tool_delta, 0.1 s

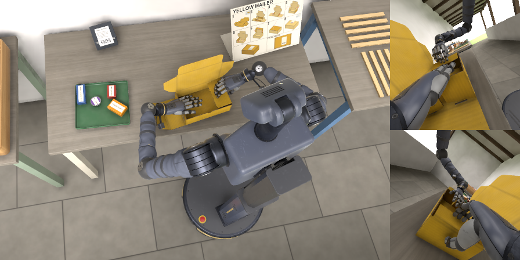R 239 1460 738, -37 92 -15, -85 -40 -33, 55, tips 15 12 124, 21 82 126, 4 83 125, -13 81 122, -28 83 109. L 52 1524 647, 50 86 -1, -79 45 -42, 30, tips 56 -104 75, 27 -143 97, 4 -153 102, -18 -145 97, -40 -124 83. Base. Camera 1534, 6 94 35, 100 -6 0

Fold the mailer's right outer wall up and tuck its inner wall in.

R498497510514500501479t500507500i500496500m500497500r500495500l501496500 L502508514501504498501t500501501i500500500m500501501r500500500l500502501
